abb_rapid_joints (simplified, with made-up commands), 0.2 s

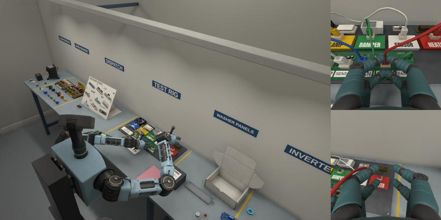R joints 69 35 -63 93 38 -65 135, 674 -126 194, 78 14 -61, 17 -98 0, 27, tips 18 -21 131, 19 22 131, -19 21 131, -19 -21 131. L joints 43 27 -63 100 3 -71 155, 600 86 44, 80 0 -60, -1 -100 -1, 1, tips 19 8 129, 19 -10 129, -19 -5 130, -19 5 131. Torso joints 705. Base. Camera -241 -795 1219, 63 53 -57, 67 -74 5
T_ROB_R: MoveAbsJ [69.2,34.9,-63.5,92.9,37.6,-65.3,135.4], v10, fine, tool0;
T_ROB_R: g_MoveTo 26.7;
T_ROB_R: Set_thumb [18.4,-21.3,131.2];
T_ROB_R: Set_index [18.6,21.7,131.0];
T_ROB_R: Set_middle [-18.6,21.4,130.9];
T_ROB_R: Set_ring [-18.6,-21.5,131.0];
T_ROB_L: MoveAbsJ [43.1,27.3,-63.0,100.3,3.0,-71.3,154.6], v10, fine, tool0;
T_ROB_L: g_MoveTo 1.1;
T_ROB_L: Set_thumb [19.1,7.8,129.4];
T_ROB_L: Set_index [18.6,-9.5,129.4];
T_ROB_L: Set_middle [-18.6,-4.7,130.4];
T_ROB_L: Set_ring [-18.6,4.8,130.8];
Set_torso [705.3];
Set_base [0.0,0.0,0.0];

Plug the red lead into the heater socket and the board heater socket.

T_ROB_R: MoveAbsJ [69.4,36.0,-62.9,95.2,38.2,-66.8,135.7], v50, fine, tool0;
T_ROB_R: g_MoveTo 26.8;
T_ROB_R: Set_thumb [18.5,-21.2,131.1];
T_ROB_R: Set_index [18.6,22.2,130.7];
T_ROB_R: Set_middle [-18.6,20.9,131.1];
T_ROB_R: Set_ring [-18.6,-20.9,131.2];
T_ROB_L: MoveAbsJ [43.1,27.3,-63.0,100.4,3.0,-71.4,154.5], v20, fine, tool0;
T_ROB_L: g_MoveTo 0.0;
T_ROB_L: Set_thumb [18.1,-0.3,124.4];
T_ROB_L: Set_index [18.6,6.5,120.4];
T_ROB_L: Set_middle [-18.6,11.3,119.4];
T_ROB_L: Set_ring [-18.6,-11.2,119.8];
Set_base [0.1,0.1,0.0];
